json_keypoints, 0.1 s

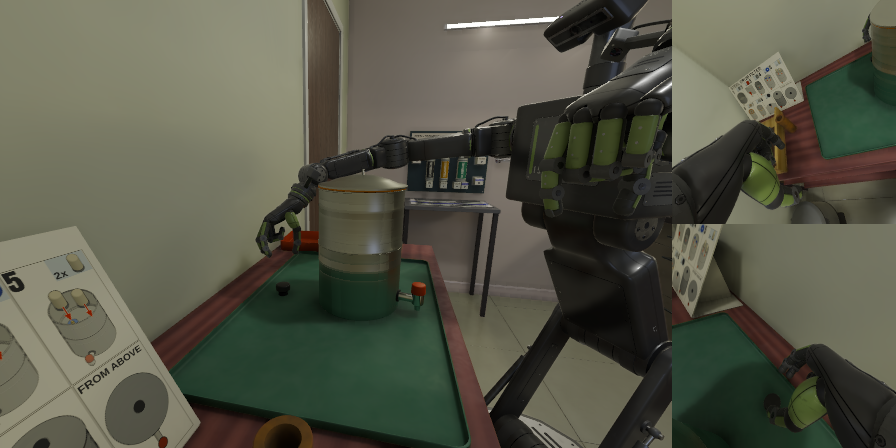R 689 -223 121, -3 38 -92, 100 -2 -4, 50, tips 15 15 124, 23 79 125, 6 79 125, -10 40 66, -22 39 59. L 444 296 316, 0 0 -100, -98 18 0, 40, tips 15 -9 124, 14 -85 126, 6 -43 74, -10 -40 66, -21 -39 60. Base. Camera 766 503 359, -28 -93 -23, -96 28 1
{"right": {"points": [692.4, -268.8, 232.1, 654.1, -222.3, 122.6, 723.6, -223.9, 119.8], "thumb": [15.3, 14.7, 124.1], "index": [23.4, 79.0, 125.0], "middle": [6.1, 79.4, 124.9], "ring": [-9.8, 40.1, 66.3], "little": [-21.7, 39.3, 59.1]}, "left": {"points": [444.0, 295.9, 435.9, 414.6, 301.0, 315.9, 473.4, 290.4, 315.9], "thumb": [15.3, -9.3, 124.4], "index": [14.5, -84.9, 125.7], "middle": [6.3, -43.3, 73.8], "ring": [-9.8, -40.0, 65.8], "little": [-21.4, -39.0, 59.5]}, "base": [0.0, 0.0, 0.000]}

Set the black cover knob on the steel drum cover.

{"right": {"points": [690.8, -273.1, 187.5, 654.6, -221.2, 79.8, 723.5, -226.9, 76.2], "thumb": [15.4, 14.5, 124.1], "middle": [6.0, 79.4, 124.9], "ring": [-9.8, 40.1, 66.5], "little": [-21.5, 39.3, 59.1]}, "left": {"points": [443.7, 295.8, 435.8, 414.3, 300.9, 315.8, 472.9, 290.3, 315.9], "thumb": [16.1, -9.4, 124.4], "index": [14.5, -85.2, 125.6], "middle": [6.3, -43.2, 73.9], "ring": [-9.9, -39.9, 65.8], "little": [-20.7, -39.0, 58.8]}, "base": [0.0, -0.1, 0.000]}
